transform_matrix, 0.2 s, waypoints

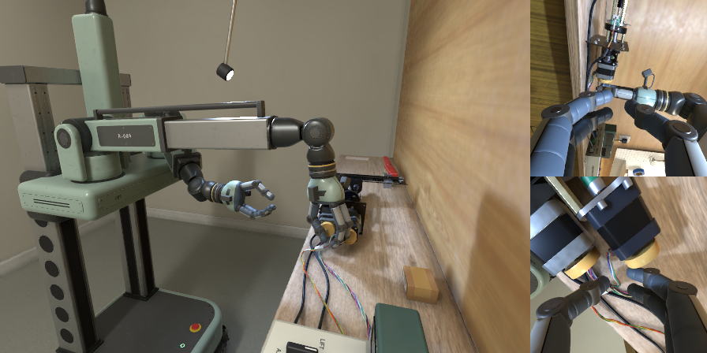R 764 -222 904, 16 -5 -99, 83 -53 16, 19, tips 0 -19 145, 12 17 147, -12 18 147. L 588 -129 939, 98 -20 1, 1 11 99, 13, tips 0 16 145, 12 -15 146, -12 -14 146. Camera 813 -854 1224, -30 92 -27, 95 31 0
right matrix: 0.530 0.833 0.160 0.764 0.847 -0.529 -0.051 -0.222 0.043 0.163 -0.986 0.904; gripper: 0.019; thumb: 0.000 -0.019 0.145; index: 0.012 0.017 0.147; middle: -0.012 0.018 0.147
left matrix: 0.204 0.015 0.979 0.588 0.973 0.106 -0.205 -0.129 -0.107 0.994 0.007 0.939; gripper: 0.013; thumb: 0.000 0.016 0.145; index: 0.012 -0.015 0.146; middle: -0.012 -0.014 0.146

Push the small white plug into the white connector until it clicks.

right matrix: 0.534 0.830 0.158 0.759 0.844 -0.533 -0.053 -0.230 0.041 0.162 -0.986 0.942; index: 0.012 0.016 0.147; middle: -0.012 0.019 0.147
left matrix: 0.205 0.007 0.979 0.588 0.973 0.105 -0.205 -0.129 -0.105 0.994 0.014 0.939; gripper: 0.014; thumb: 0.000 0.015 0.146
